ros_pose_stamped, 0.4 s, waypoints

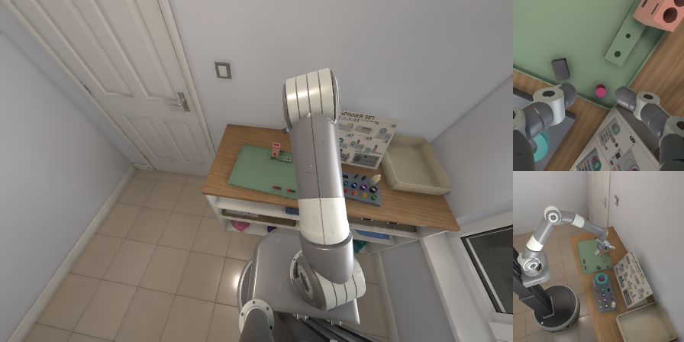R 659 29 1030, 2 2 -100, 95 31 2, 40, tips 0 -36 175, 30 125 157, 0 28 178, -30 123 158. Base. Camera 11 166 1724, 56 7 -83, 13 -99 0
pose: {position: {x: 0.6594, y: 0.0294, z: 1.0300}, orientation: {x: 0.587, y: 0.810, z: 0.012, w: 0.004}}
gripper: {position: 0.0400}
thumb: {thumb_x: 0.0000, thumb_y: -0.0356, thumb_z: 0.1754}
index: {index_x: 0.0303, index_y: 0.1249, index_z: 0.1568}
middle: {middle_x: 0.0000, middle_y: 0.0276, middle_z: 0.1775}
ring: {ring_x: -0.0303, ring_y: 0.1231, ring_z: 0.1580}
base: {forward: 0.0000, left: 0.0000, turn_left: 0.000}

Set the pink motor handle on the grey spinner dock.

pose: {position: {x: 0.6817, y: 0.0834, z: 1.0296}, orientation: {x: 0.669, y: 0.743, z: 0.013, w: 0.007}}
gripper: {position: 0.0338}
thumb: {thumb_x: 0.0000, thumb_y: -0.0322, thumb_z: 0.1762}
index: {index_x: 0.0303, index_y: 0.1251, index_z: 0.1568}
middle: {middle_x: 0.0000, middle_y: 0.0297, middle_z: 0.1784}
ring: {ring_x: -0.0303, ring_y: 0.1249, ring_z: 0.1571}
base: {forward: 0.0001, left: 0.0000, turn_left: 0.000}
